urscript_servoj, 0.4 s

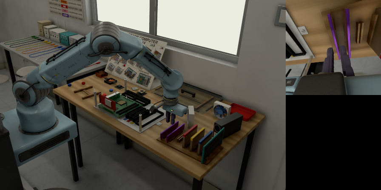R joints 62 51 28 89 -44 55 -40, 462 -410 77, 0 0 -100, 3 -100 0, 14. Torso joints 475. Base. Camera -375 -1029 742, 65 60 -46, 68 -73 0
servoj([1.0902, 0.8889, 0.4804, 1.5590, -0.7701, 0.9631, -0.6957])
rq_move(206)
set_torso([0.475])
set_base([0.000, 0.000, 0.0000])

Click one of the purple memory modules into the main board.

servoj([1.0800, 0.9318, 0.4612, 1.5619, -0.7770, 0.9096, -0.6736])
